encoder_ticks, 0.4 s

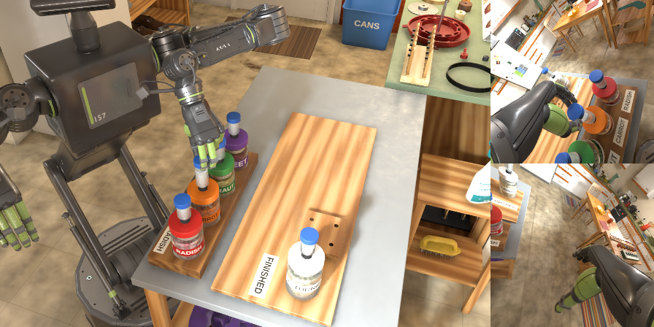R joints 54 83 -12 128 87 -98 39, 359 -352 281, 0 0 -100, 100 0 0, 96, tips 15 -12 123, 21 106 124, 4 106 125, -13 107 122, -28 104 102. L joints 114 34 -90 124 77 -84 82, 409 53 236, 0 1 -100, -98 18 0, 32, tips 15 -24 124, 24 -71 125, 6 -71 125, -10 -43 56, -22 -42 51. Torso joints 376. Base. Camera 1112 -414 991, -56 48 -68, 65 76 0
2659,2991,1907,3499,3041,937,2493,96,15,-12,123,21,106,124,4,106,125,-13,107,122,-28,104,102,3346,2435,1022,3464,2926,1092,2981,32,15,-24,124,24,-71,125,6,-71,125,-10,-43,56,-22,-42,51,376,0,0,2048

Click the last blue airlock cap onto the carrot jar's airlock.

2659,2991,1908,3499,3041,936,2494,96,15,-12,123,21,106,124,4,106,125,-13,107,122,-28,104,102,3344,2438,1021,3467,2924,1093,2982,18,16,-38,121,23,-64,124,6,-64,123,-10,-44,55,-22,-42,51,376,0,0,2048
